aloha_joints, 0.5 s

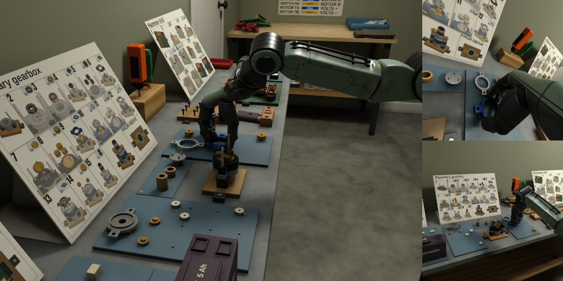R joints 17 4 99 -25 -76 43, 547 -216 31, 0 0 -100, 50 -86 0, 48, tips 20 22 149, 31 89 150, 8 89 150, -13 49 74. Torso joints 766. Camera 753 659 437, -19 -89 -42, -98 21 0
[0.300, 0.070, 1.732, -0.433, -1.323, 0.745, 0.42, 0.020, 0.022, 0.149, 0.031, 0.089, 0.150, 0.008, 0.089, 0.150, -0.013, 0.049, 0.074, 0.766]

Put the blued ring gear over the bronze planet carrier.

[0.299, 0.076, 1.774, -0.429, -1.367, 0.724, 0.29, 0.021, 0.037, 0.147, 0.030, 0.080, 0.149, 0.008, 0.080, 0.148, -0.013, 0.050, 0.069, 0.766]
